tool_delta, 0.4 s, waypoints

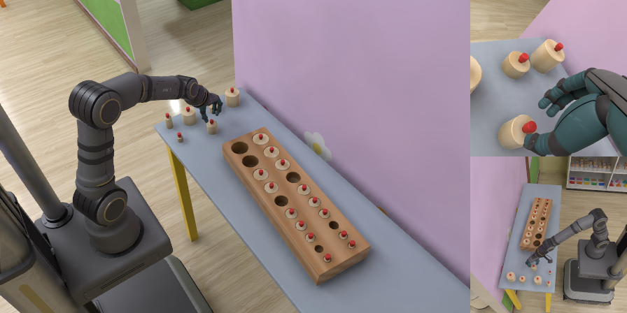R -114 868 984, 0 100 0, 61 0 79, 32, tips 13 17 105, 20 61 105, 5 62 106. Base. Camera 939, -3 74 68, 100 4 0

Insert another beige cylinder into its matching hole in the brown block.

R499499518500500500484t500509500i500493500m500491500 B500500500
